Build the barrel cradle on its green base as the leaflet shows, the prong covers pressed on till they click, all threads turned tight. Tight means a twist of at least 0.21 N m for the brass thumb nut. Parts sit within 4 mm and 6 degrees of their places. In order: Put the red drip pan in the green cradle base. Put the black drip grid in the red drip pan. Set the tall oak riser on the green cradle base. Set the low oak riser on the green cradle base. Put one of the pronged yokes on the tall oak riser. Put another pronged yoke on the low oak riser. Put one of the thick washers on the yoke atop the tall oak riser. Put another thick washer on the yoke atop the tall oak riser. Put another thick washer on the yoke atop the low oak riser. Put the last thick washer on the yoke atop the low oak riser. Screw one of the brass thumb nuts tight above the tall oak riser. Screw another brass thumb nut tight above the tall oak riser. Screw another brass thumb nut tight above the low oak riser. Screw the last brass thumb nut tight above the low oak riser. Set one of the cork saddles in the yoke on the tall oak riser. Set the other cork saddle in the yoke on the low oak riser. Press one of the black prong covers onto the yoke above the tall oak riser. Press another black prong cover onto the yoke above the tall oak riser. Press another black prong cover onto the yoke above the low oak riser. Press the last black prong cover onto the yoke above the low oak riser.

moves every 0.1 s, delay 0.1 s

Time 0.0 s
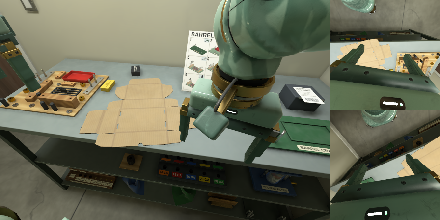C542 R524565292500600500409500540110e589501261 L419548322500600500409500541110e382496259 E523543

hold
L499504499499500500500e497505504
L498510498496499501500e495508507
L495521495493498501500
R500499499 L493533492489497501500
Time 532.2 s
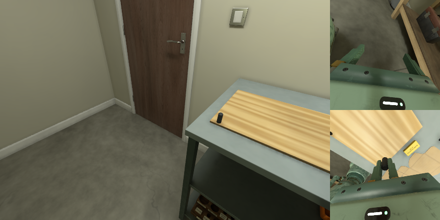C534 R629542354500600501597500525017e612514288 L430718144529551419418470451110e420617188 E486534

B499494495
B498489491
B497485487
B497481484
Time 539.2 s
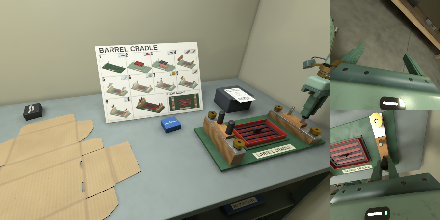C534 R620577353500600500597500526017e625533282 L430718144529551419418470451110e420617188 E486534

R500505500
R500505500
R500505500
R499506500
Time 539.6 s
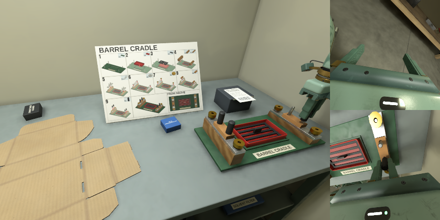C534 R620579353500600500597500526017e625534281 L430718144529551419418470451110e420617188 E486534

R499506500
R499506500
hold
R500500500
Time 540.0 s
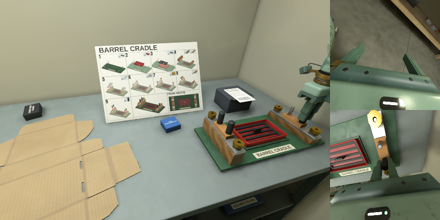C534 R620581353500600500597500526017e625535281 L430718144529551419418470451110e420617188 E486534

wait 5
R499502500
R499505500
R500507500
R500509500
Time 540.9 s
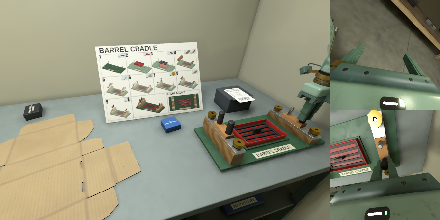C534 R620581353500600501597500526017e625535282 L431718145530551419418470451110e420617188 E486534

R500510500
R500511500
hold
hold
R500506500
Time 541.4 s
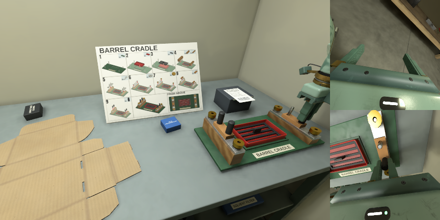C534 R620581354500600501597500526017e625535282 L431718145530551419418470451110e420617188 E486534

R500502500500500500500
R499499500
R499498500
hold
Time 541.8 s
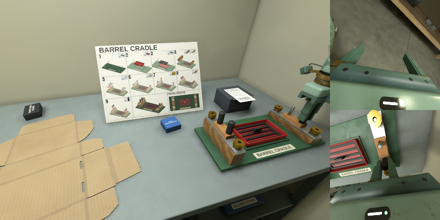C534 R620581353500600501597500526017e625535281 L430717144529551419418469451110e420617188 E486534

R499497500
hold
hold
R500499499
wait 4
R500499499500500500500
hold
hold
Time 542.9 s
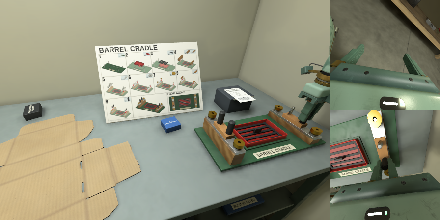C534 R620581353499600501597500526017e626535280 L430717144529551419418470451110e420617188 E486534

R500499499500500500511
hold
hold
R500500500
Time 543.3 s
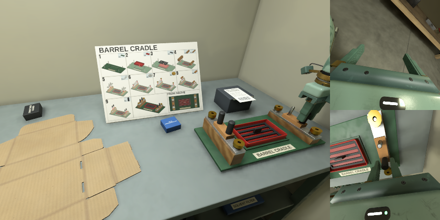C534 R620581353499600501597500526028e626535280 L430718144529551419418470451110e420617188 E486534

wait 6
R500498500
R500491500
R500480500
R500462500
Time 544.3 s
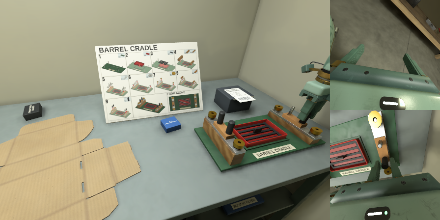C534 R620577353499600501597500526028e625534281 L430717144529551419418470451110e420617188 E486534

R500448499
R499439499
R499436500499500499500
R497437501
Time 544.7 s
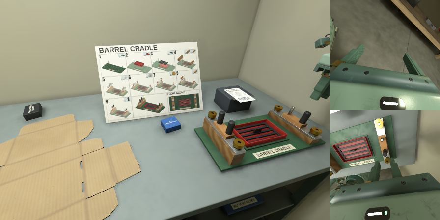C534 R620553353499600501596500526028e620522284 L430718144529551419418470451110e420617188 E486534

R493441501
R482452504500500500500
R470464507
R456479511
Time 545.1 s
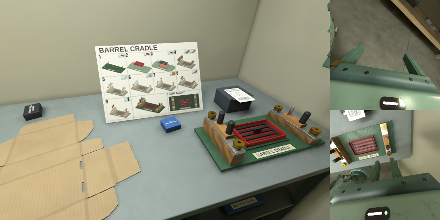C534 R613533354499600501596500526028e608509289 L430718144529551419418470451110e420617188 E486534

R447489514
R448496513
R456498511
R470499507
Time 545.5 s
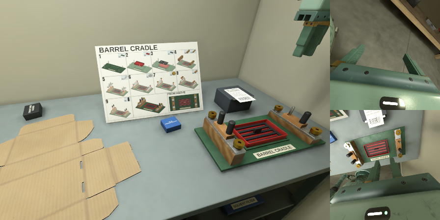C534 R592530360500600500596500526028e599506294 L431718144530551419418470451110e420617188 E486534

R482500504
R493500502
hold
R500499500
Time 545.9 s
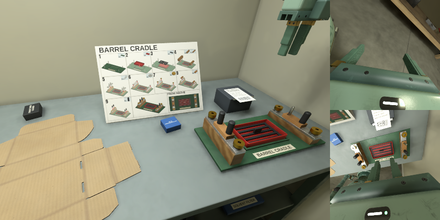C534 R587530361500600501596500527028e596506296 L430718144529551419418470451110e420617188 E486534

hold
B500500501
R500500499 B501503505
B502508512
B504515520
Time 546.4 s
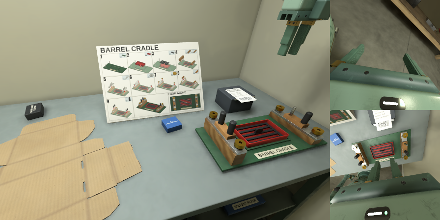C534 R587530361499600501596501526028e596506296 L430717144529551419418469451110e420617188 E486534

B505520528
B506526535
B507531543
B508536550
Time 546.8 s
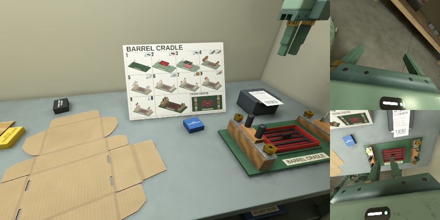C534 R587530361499600501596501526028e596506296 L430717144529551419418469451110e420617188 E486534

B508540556
B509545562
B510549568
B510552572
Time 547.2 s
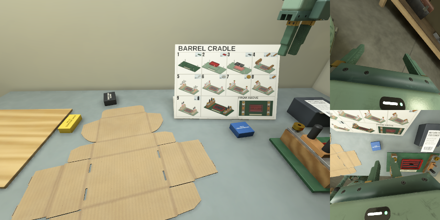C534 R587530361499600501596500526028e596506296 L430717144529551419418469451110e420617188 E486534

B510555577
B511558580
B511559582
B511561584
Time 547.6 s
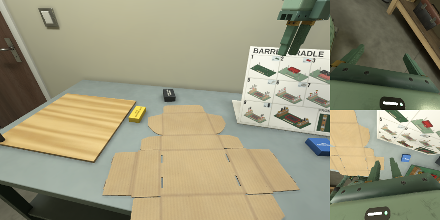C534 R587530361499600500596500526028e596506296 L430717144529551419418469451110e420617187 E486534

B511562585
B511562585
B511562586
B511561584
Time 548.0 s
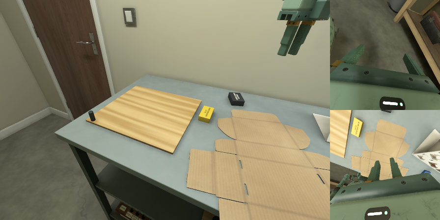C534 R587530361500600500596500526028e596506296 L431717144530551419418470451110e420617187 E486534

B511559582
B511556579
B511554576
B510552571
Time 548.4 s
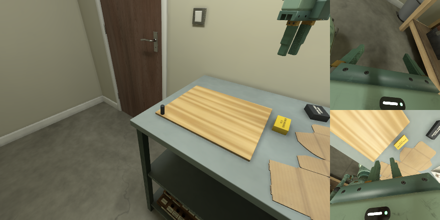C534 R587530361500600500596500526028e596506296 L430717144530551419418470451110e420617187 E486534

B509549566
B509544561
B508539555
B508534548
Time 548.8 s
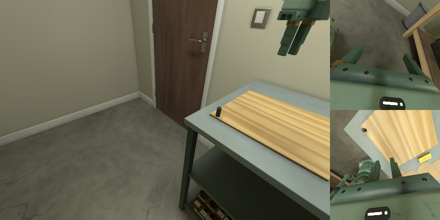C534 R587530361500600500596500526028e596505296 L431718144530551419418470451110e420617187 E486534

B507530541
B506524534
B504519527
B503513519
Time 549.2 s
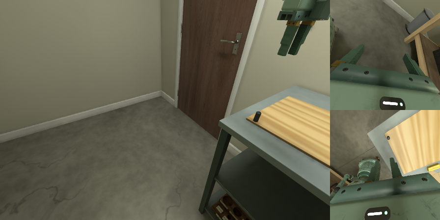C534 R587529361500600500596500526028e596506296 L431718144530551419418470451110e420617188 E486534

B502507510
hold
hold
hold
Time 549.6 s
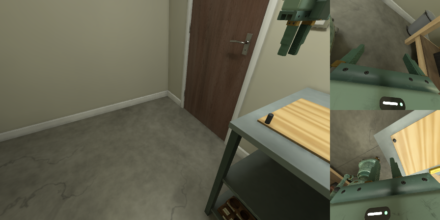C534 R587530361500600501596500526028e596506296 L430717144530551419418470451110e420617188 E486534

hold
hold
hold
R507500503
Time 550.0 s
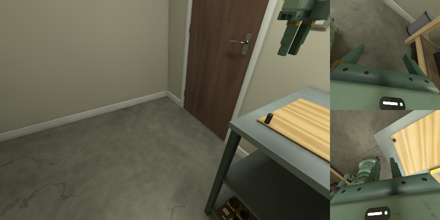C534 R587530361500600501596500526028e596506296 L430718144529551419418470451110e420617188 E486534

R514501507
R523506513500499500500
R529513516
R524527514
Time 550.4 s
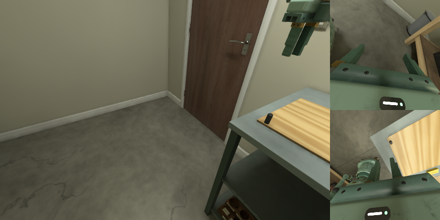C534 R596533366499600500596501527028e591508300 L430718144530551419418470451110e420617188 E486534

R516541509
R508554504
R503561501
R500564500
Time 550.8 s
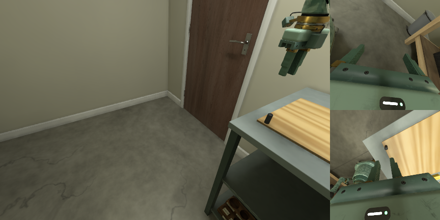C534 R600554369500600500596500527028e603519299 L430718144529551419418470451110e420617188 E486534

R500563500
R500555499
R500546499
R500532499
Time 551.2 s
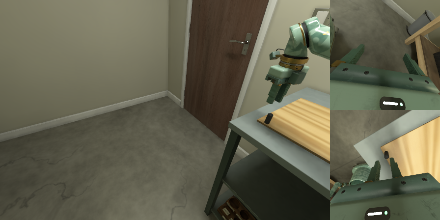C534 R600578369500600500596500527028e611532297 L430717144529551419418470451110e420617188 E486534

R500520500
R500508500
hold
R500499499
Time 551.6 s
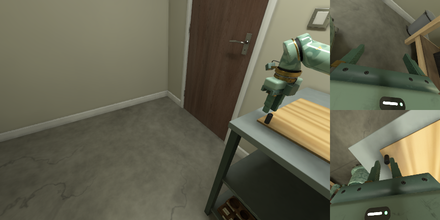C534 R600583369500600501596500527028e611535297 L430718144529551419418470451110e420617188 E486534

hold
hold
hold
R501503498
R503507497
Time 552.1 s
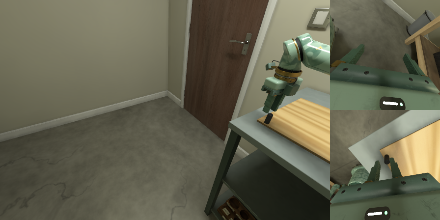C534 R600584368500600501596500527028e612535297 L430718144530551419418470451110e420617188 E486534

R504512496500501500500
R504516496
R502517496500501500500
R501514498
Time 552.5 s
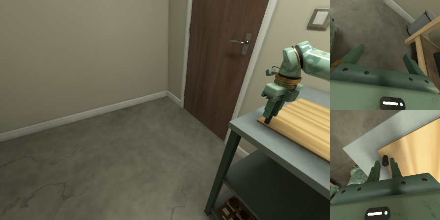C534 R601590367500600501597500526028e614538295 L430718144530551419418470451110e420617188 E486534

R500509499
R500505500
hold
hold
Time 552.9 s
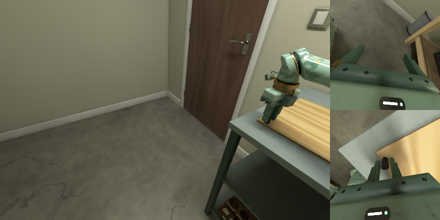C534 R602593367500600501597500526028e614539295 L430718144529551419418470451110e420617188 E486534

R500500499
hold
R500500500500500500472
R500499500
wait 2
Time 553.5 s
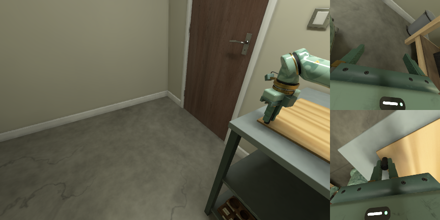C534 R602593367500600501597500526017e614539295 L430718144529551419418470451110e420617188 E486534

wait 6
R500498500
R500490500
R500478500
R500460499
R500444499
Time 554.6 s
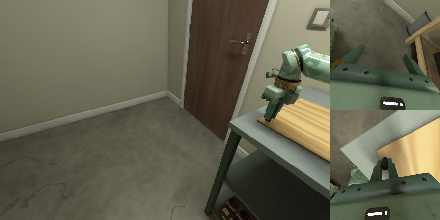C534 R602587367499600501597500526017e614535295 L430717144529551419418470451110e420617188 E486534

R500434499
R499431499
R497435495
R494442489
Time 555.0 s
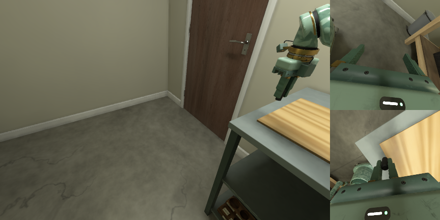C534 R601559366499600501597501526017e608522296 L430718144529551419418470451110e420617188 E486534

R489456480
R485471473500501500500
R487486475
R491495483
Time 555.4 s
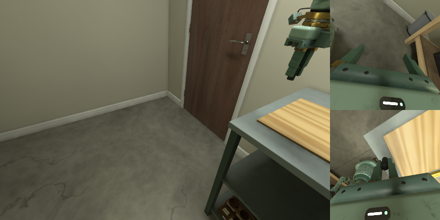C534 R596543358500600502597500525017e611515290 L430718144529551419418470451110e420617188 E486534

R495500492
hold
hold
hold
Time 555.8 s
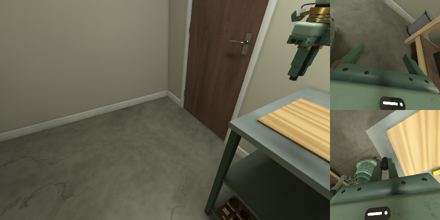C534 R595542355499600501597500525017e612515289 L430718144529551419418470451110e420617188 E486534

B500499499
B499497496
B497493491
B495489486
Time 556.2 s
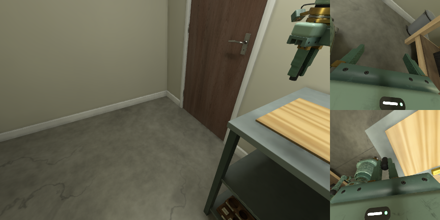C534 R595542355500600501597500525017e612515289 L431718144530551419418470451110e420617188 E486534

B493485480
B491481476
B489477471
B488474467
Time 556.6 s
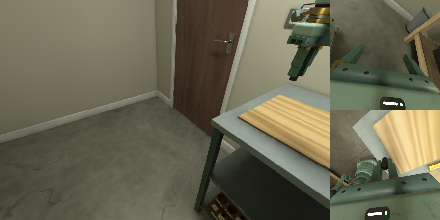C534 R595542355499600501597500525017e612515289 L431718144530551419418470451110e420617188 E486534

B486471462
B485468458
B483465455
B482463451
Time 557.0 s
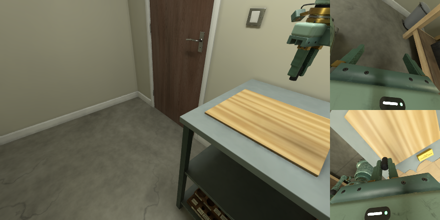C534 R595542355499600501597500525017e612515289 L431718144530551419418470451110e420617188 E486534

B480460448
B479458445
B478455442
B477453439
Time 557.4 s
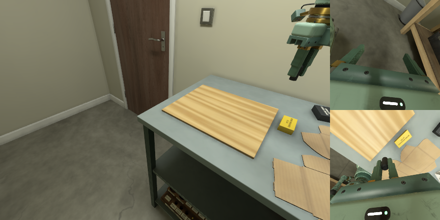C534 R595542355499600501597500525017e612515289 L431718144530551419418470451110e420617188 E486534

B476453438
B475451436
B474450434
B474450434
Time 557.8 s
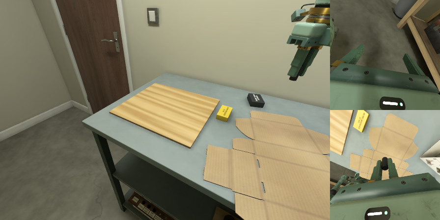C534 R595542355499600501597500525017e612515289 L430717144529551419418470451110e420617188 E486534

B474449433
B475449433
B474449433
B474450434
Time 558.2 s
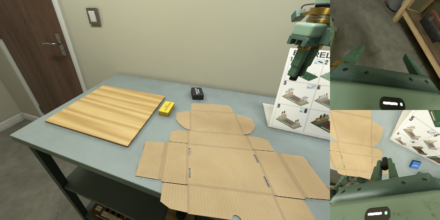C534 R595543355499600501597501525017e612515289 L430717144529551419418469451110e420617187 E486534

B475451435
B476452436
B476453438
B477454440
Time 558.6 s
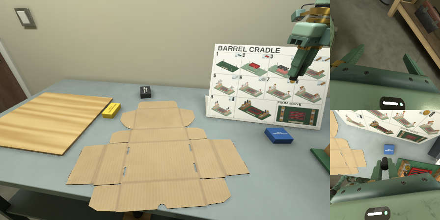C534 R595543355499600501597501525017e612515289 L431717144530551419418470451110e420617187 E486534

B478456443
R499499499 B479458446
B480460448
B482463451
